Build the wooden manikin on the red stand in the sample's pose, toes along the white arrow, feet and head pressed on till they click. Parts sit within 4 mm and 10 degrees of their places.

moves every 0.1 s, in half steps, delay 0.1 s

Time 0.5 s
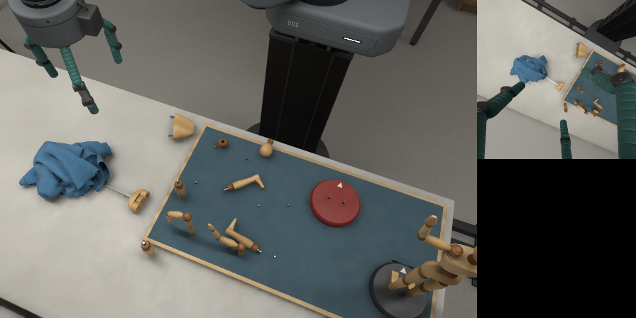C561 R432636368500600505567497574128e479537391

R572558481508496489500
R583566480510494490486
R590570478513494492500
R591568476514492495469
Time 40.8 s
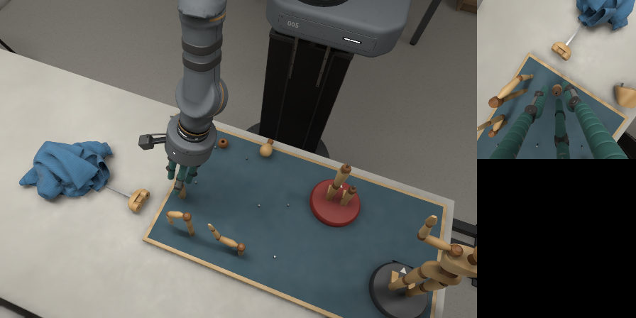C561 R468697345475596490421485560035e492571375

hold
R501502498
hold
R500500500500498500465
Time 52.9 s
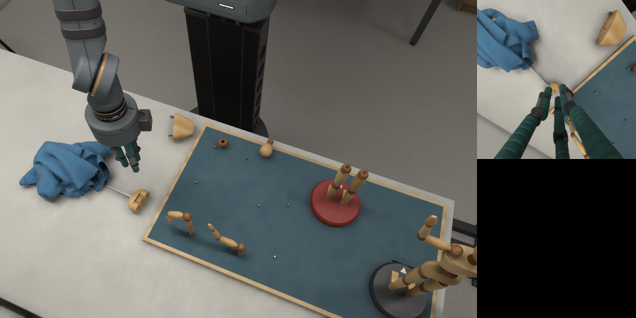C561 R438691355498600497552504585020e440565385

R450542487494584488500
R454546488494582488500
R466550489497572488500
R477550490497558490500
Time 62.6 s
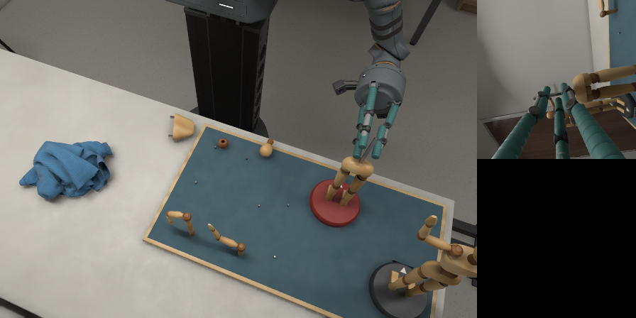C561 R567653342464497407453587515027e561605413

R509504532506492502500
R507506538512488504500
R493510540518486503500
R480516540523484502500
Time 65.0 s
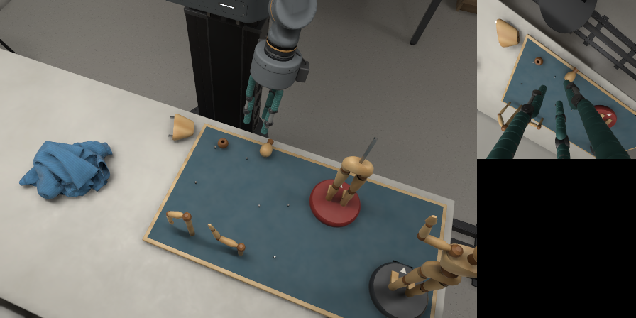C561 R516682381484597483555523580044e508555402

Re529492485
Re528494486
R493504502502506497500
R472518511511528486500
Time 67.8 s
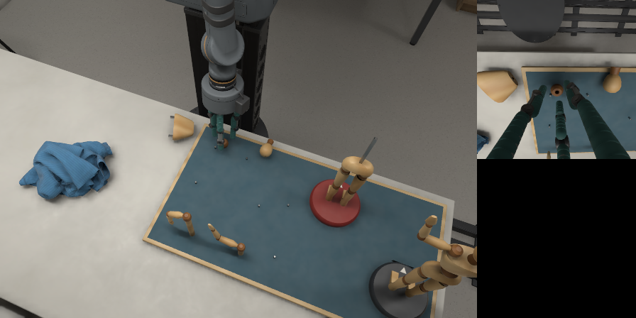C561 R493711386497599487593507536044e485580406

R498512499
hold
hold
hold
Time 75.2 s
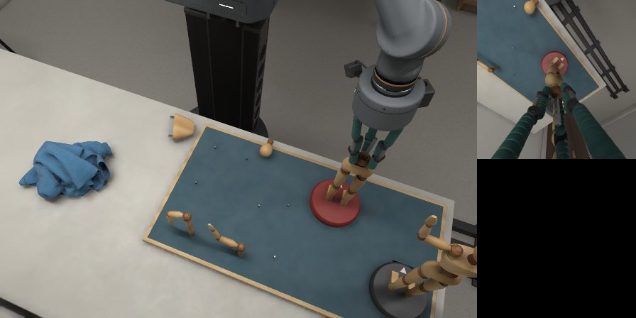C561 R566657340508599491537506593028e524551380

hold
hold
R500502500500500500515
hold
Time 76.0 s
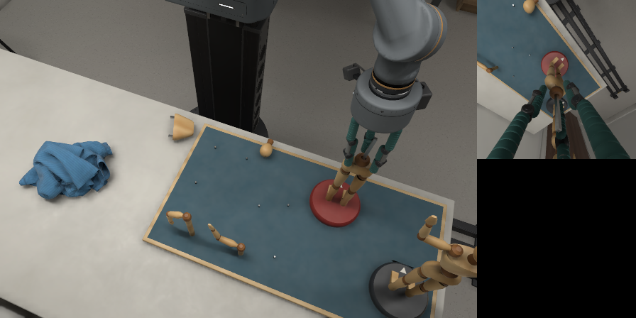C561 R566658340508599491537506593043e524551380

hold
hold
R500490500
R499478502
R499466502
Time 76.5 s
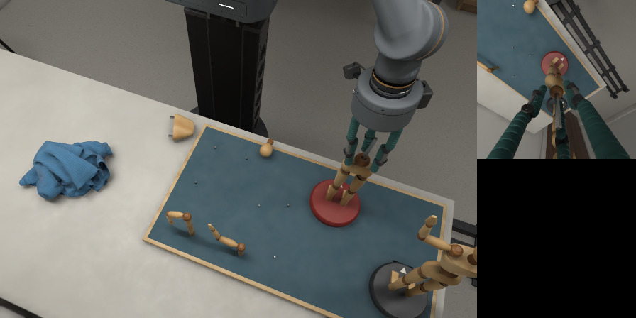C561 R566656340508599491537506593043e524551380

R496460502500502500500
R484462495498504496500
R469472491495506494500
R443486499496510492500
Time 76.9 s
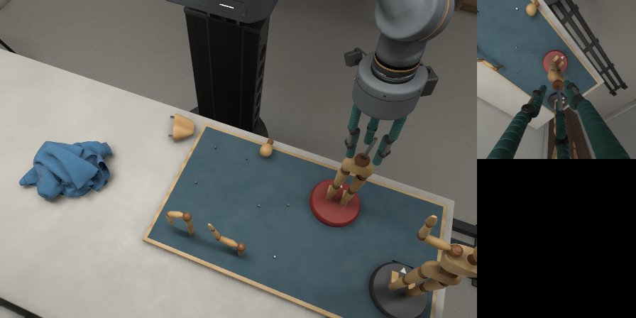C561 R564649340510599489539506592043e520547383

R422500514498512493504
R413514529499512494500
R411524541502510497509
R410534550504510501500
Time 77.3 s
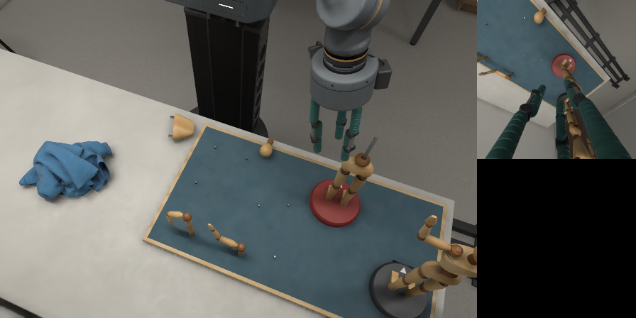C561 R547650344514598486547506588048e507540386

R408540556506510502509
R407544560506510502500
R409546561508510503509
R411550561509512504500
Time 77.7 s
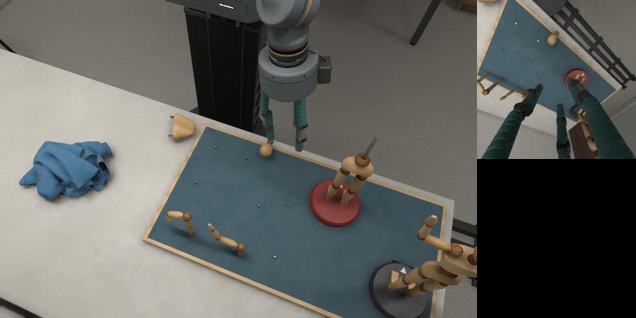C561 R526658356512599488554504584061e496537390

R413552562511512506508
R415554563510512507500e472522497
R415552563508512509507e470530503
R419552561508512509500
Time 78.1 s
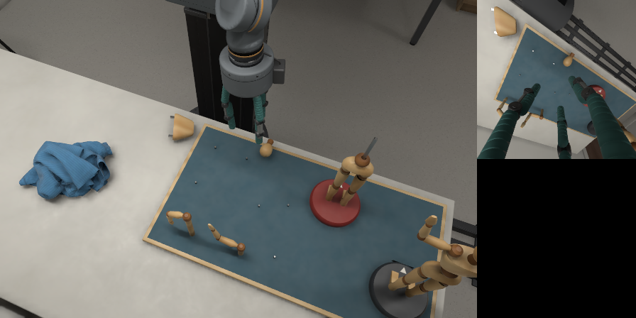C561 R508670369507600493561501579072e490540389

R424552558510510510507
R439546547508508509500
R449538537507508508500
R452534537507508508500
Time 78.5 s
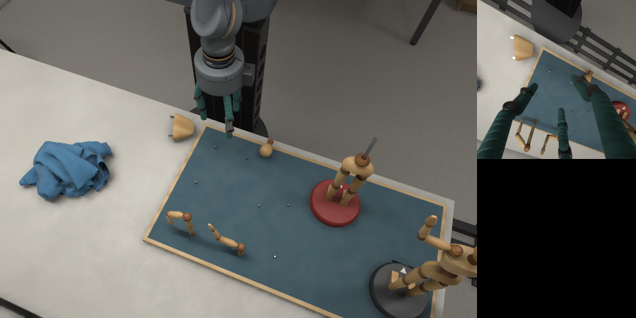C561 R492680381500600499567501574081e488547386

R444540541506508509500
R433554549506508512500
R423566555506508515500
R425572553504508515500
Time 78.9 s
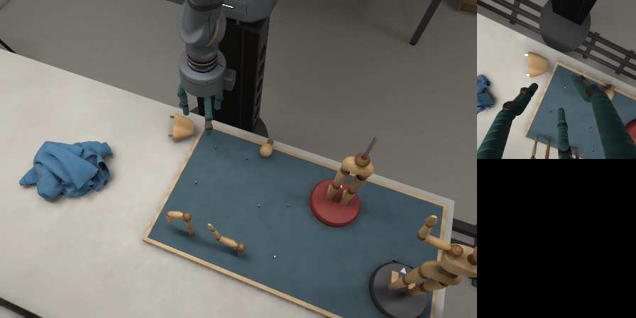C561 R479691390493600504571503570081e490556381

R435570546502508514500
R454560531500506510500
R472548517
R486536509
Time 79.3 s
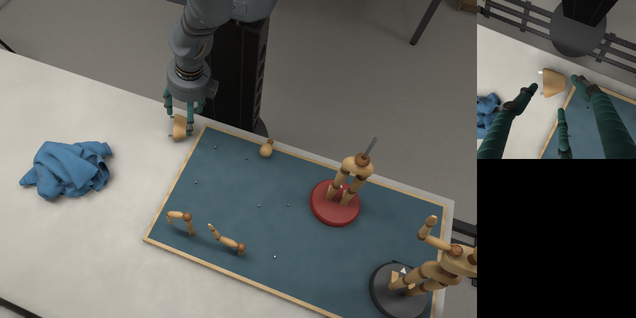C561 R466705399484599505574508567081e492576376

R495524504
R498514499499500502500
R498506499
hold
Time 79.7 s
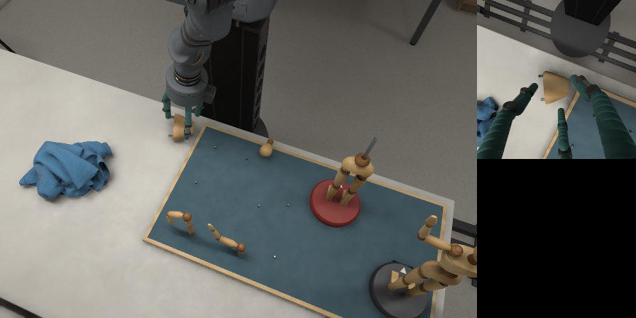C561 R465710399484599505574509567081e492584375

R500500500
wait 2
R500510503
R498520503501500498500e494518505
R496524502
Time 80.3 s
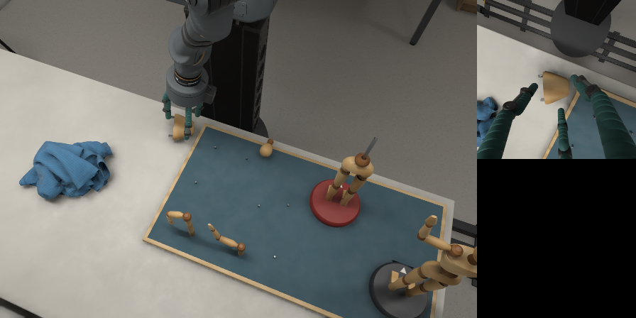C561 R465711400484599505574509567081e492585375

R496524502
R497520500
R500512500
R500506500
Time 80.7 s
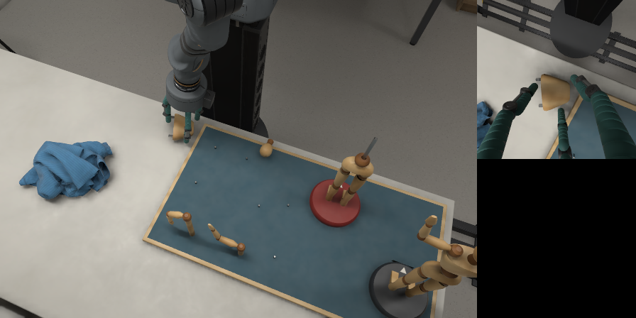C561 R464716400484599505574508567081e491590375

Re495498506
hold
R500498500500500500460
R500500500500500500460
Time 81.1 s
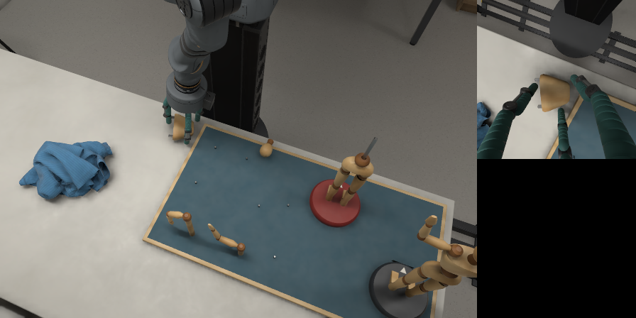C561 R464717400484599505574508567081e490590376

R500502500500500500460
R499502502500500500460
R500500500500500500460
R500500500500500500490
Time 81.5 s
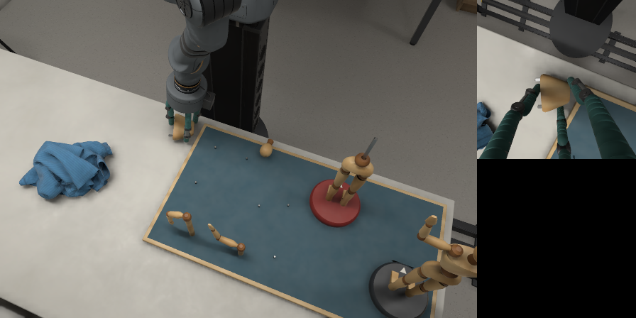C561 R464717400484599505574509567065e490590376

R500500500500500500490
R500500500500500500490
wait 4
R500490500
R500476500
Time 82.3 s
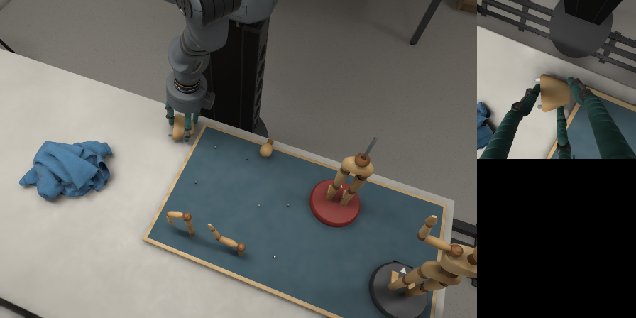C561 R464717400484599505574509567064e490590376

R507460498504504498500e478446509
R519446492508508493500
R540432480511502488500
R559422472512494487500
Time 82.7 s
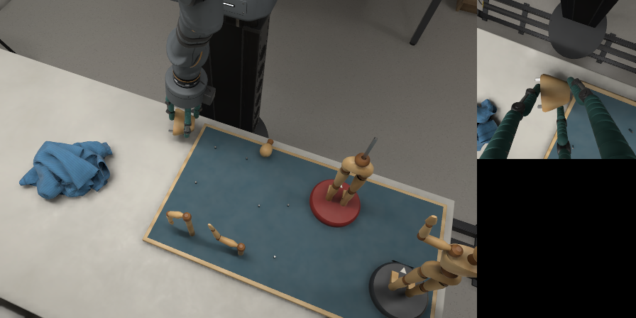C561 R466708399487599508576505565064e486579377

R571416463509480492500
R571418463504468498500
R560434467499466502500
R545456477496468505500
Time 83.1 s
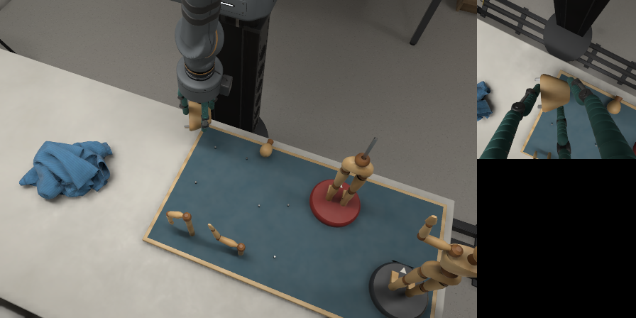C561 R480690392491599513567496575064e488558380

R542456477491460508500
R555448471486452512500
R567438461480444517500
R575434457474438521500
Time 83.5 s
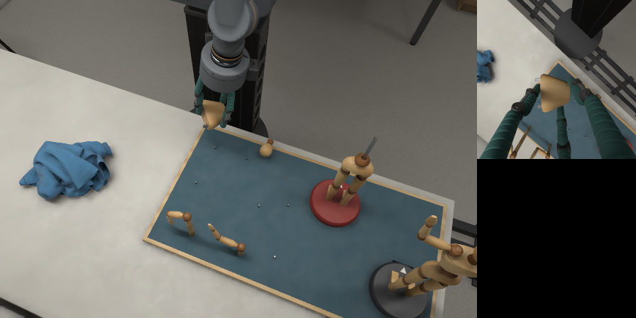C561 R490680386483598503541505591064e492550394

R577432455470438520500
R579430452466442519500
R583428450461446518500
R589426449460450520500
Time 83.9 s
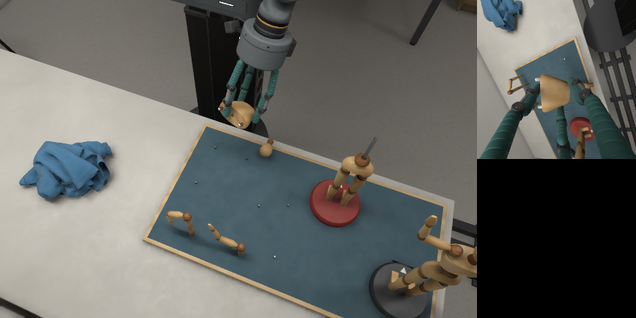C561 R506665376474592472496528596064e501544407

R591426449457458520500
R593428447457464520500
R594428446454470521500
R593428447454478521500
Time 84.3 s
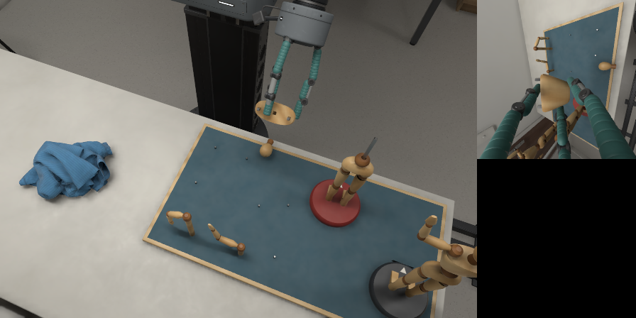C561 R526649365477575438461551576064e511544415

R594430448453486519500
R593434447453494519500
R593438447452502517500
R590446448454506515500
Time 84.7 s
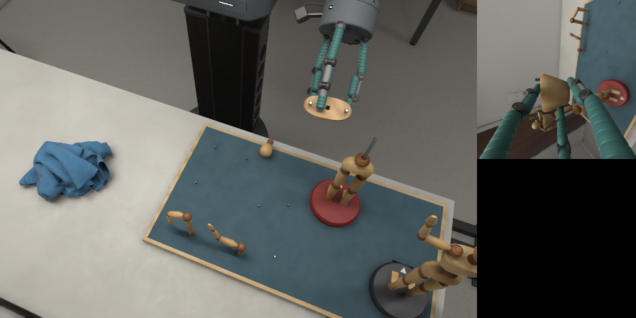C561 R547633353476547415446566552064e528552417

R579462455456510512500
R565476464462514511500
R541496476470512513500
R520514487480506513500
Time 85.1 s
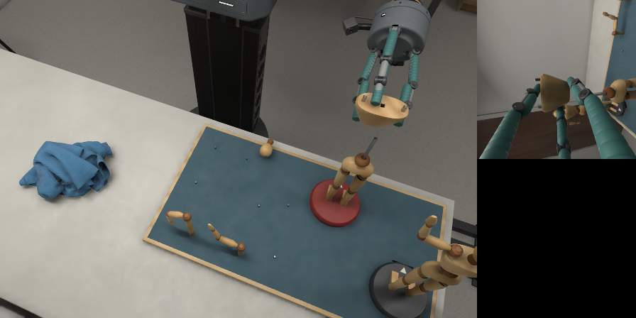C561 R564623344465516408443575534064e551567414

R506524495488502509500
R500528497496500505500
R498522499
R500514500
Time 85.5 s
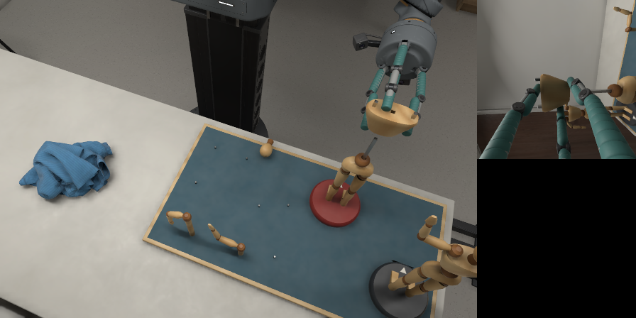C561 R567627342462504408440575528064e559578413

hold
hold
hold
R500510497
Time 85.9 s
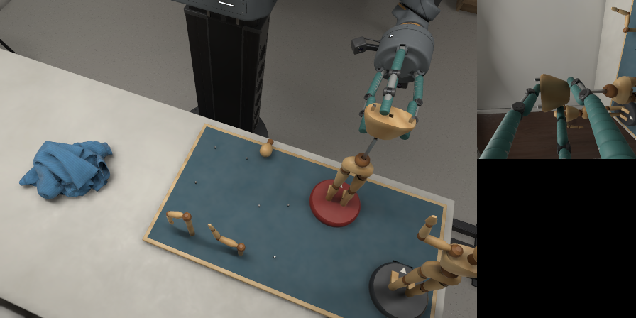C561 R567629342462505408439574529064e559579413

R498518496
R500516497498498499500
R501510498
R500508500500500500500
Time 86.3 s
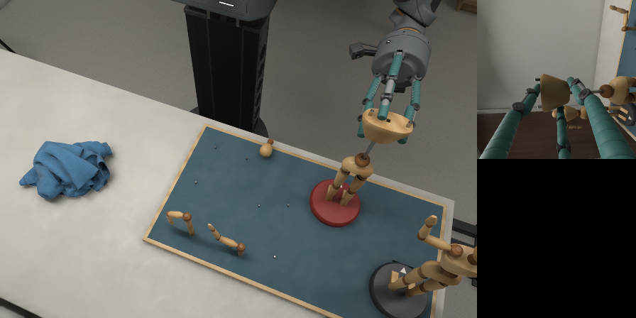C561 R567632341463504407440575528064e560581412

R500508500
hold
R500502500
hold
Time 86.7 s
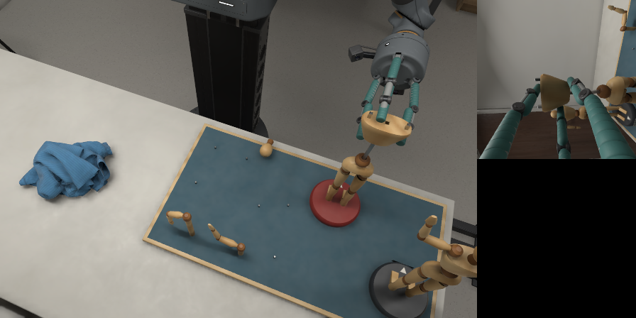C561 R567634341462504407440575528064e560583412

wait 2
R500514500
R500528500
R500540500
R500548500
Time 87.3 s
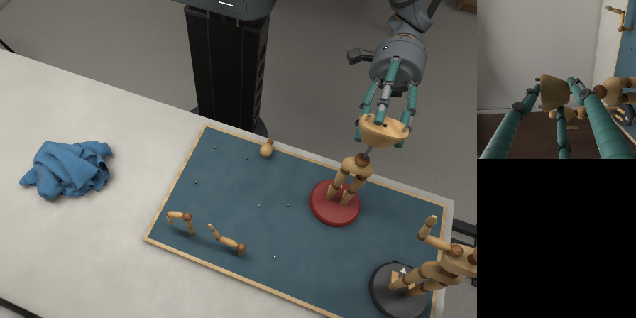C561 R567637341462504408440575528064e561585412

R500554500
R500550500
R500536500
R500522503
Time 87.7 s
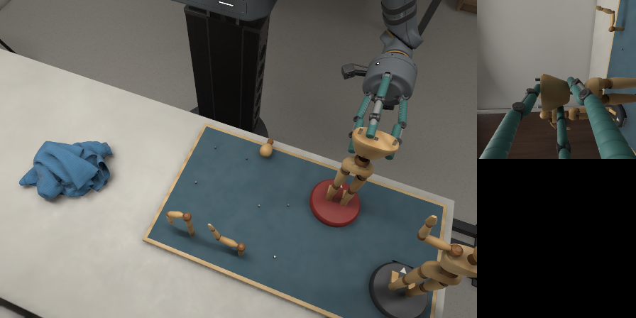C561 R567648341462504408440575528064e563595412

hold
R500502500
hold
hold
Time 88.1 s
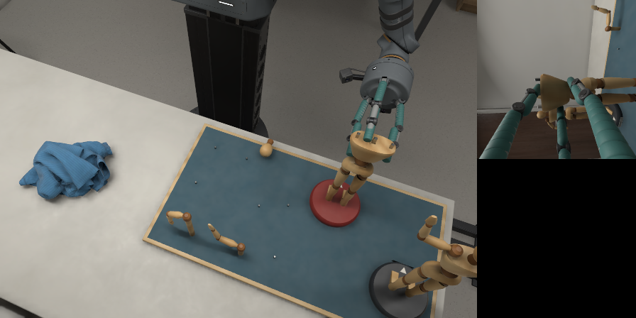C561 R567650342462504407440575528064e564597412

hold
R500502500502500501515
hold
hold
hold
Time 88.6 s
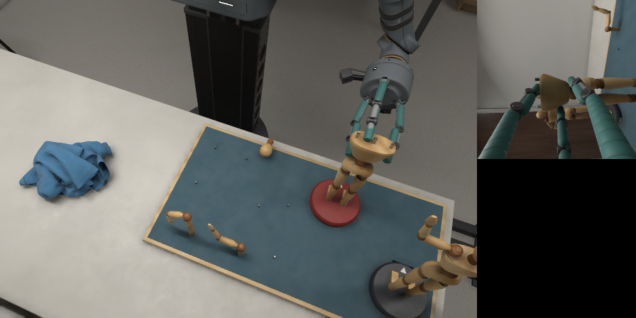C561 R567650342462504407439574528072e564597412

hold
hold
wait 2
R504500508
R506498519
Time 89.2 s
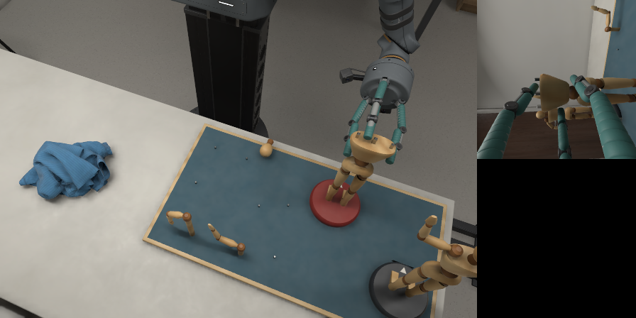C561 R567650342462504407439574528079e564597412

R506494532505496506500
R501488541509492514500
R486480545516492522500
R463478542525494526500
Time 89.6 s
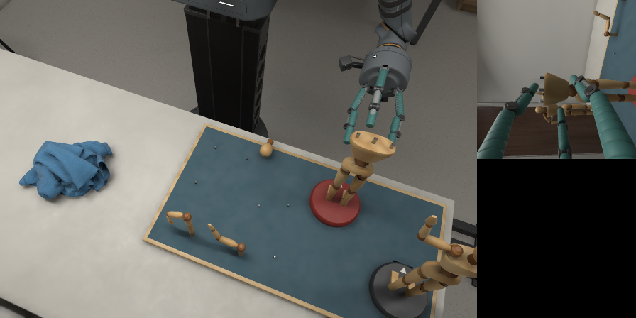C561 R568649349466506406433568529079e564594417

R437484530534502525500
R413494512542512521489
R400504492546522512500e441424458
R393512479546530502481e430432437
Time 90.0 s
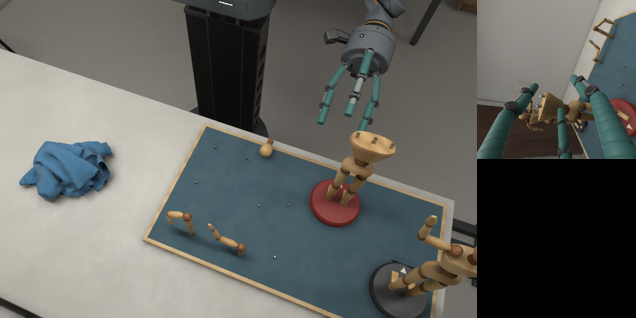C561 R553646354461524411424545546078e556578420

R390518470546536492500
R394522465542538484486
R399524461538538479500
R401526458536538472489
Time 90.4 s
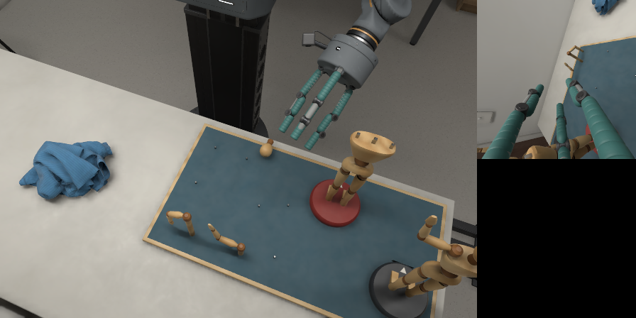C561 R529650347444553437442529576054e540564404

R403528456531538469500
R401530455528538466487
R402532451526536462500
R403534449521534458493
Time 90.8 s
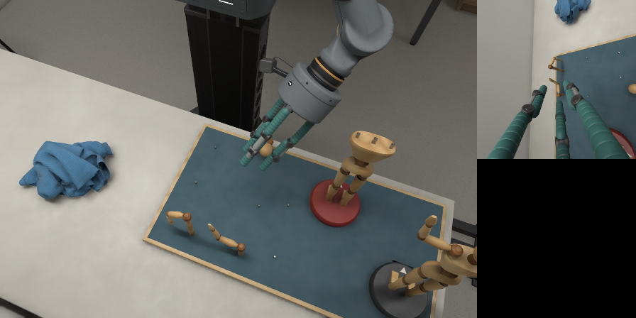C561 R508657338446578469473519594039e519556386

R403536449515530456500
R406538449511526456500
R410546450508524456500
R418552453504518458500
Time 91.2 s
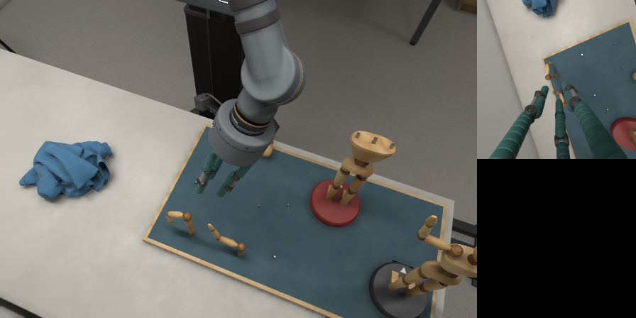C561 R487665327469595490500511599035e492554373

R439550464501512466500
R466544479500506477500
R489536492500502487500
R497528498
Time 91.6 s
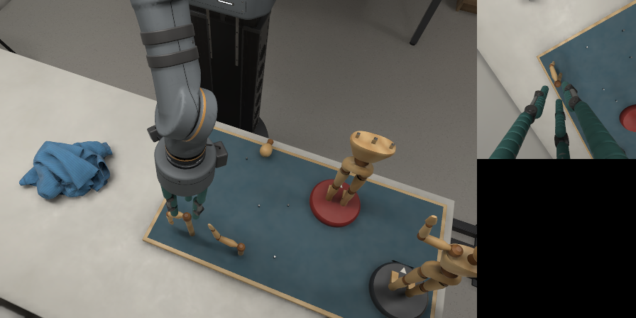C561 R476675320490599493511508599035e473559365

R498518499
R500512500
hold
hold
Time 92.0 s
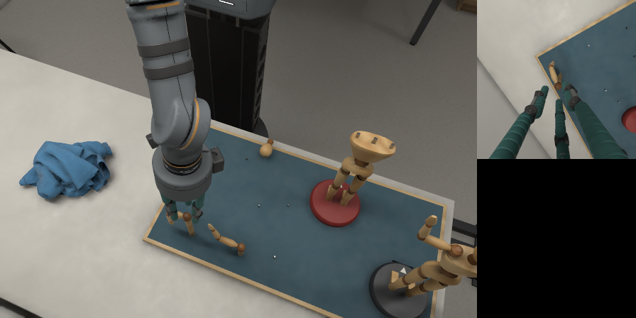C561 R476679320491599493511508599035e472562364

R500500500
hold
R499502502
R500512503
R501524506502500501500
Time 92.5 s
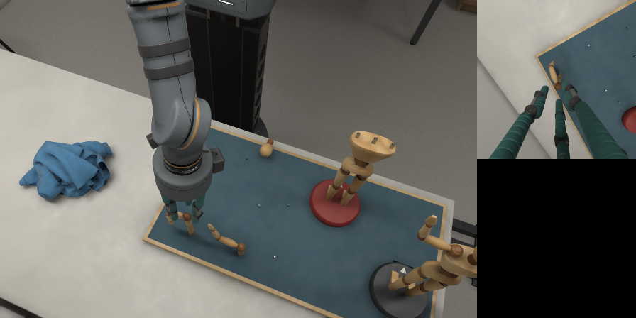C561 R476679320491599493511508599035e472562364

R499530504
R498528499500502500500
R497520498
R498512499
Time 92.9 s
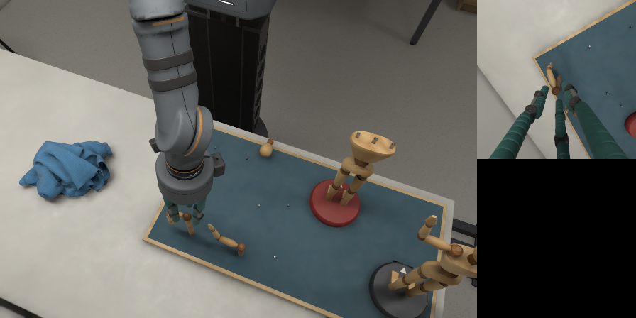C561 R476685320491599494511507599035e472566362

hold
hold
hold
R500500500500500500465
hold
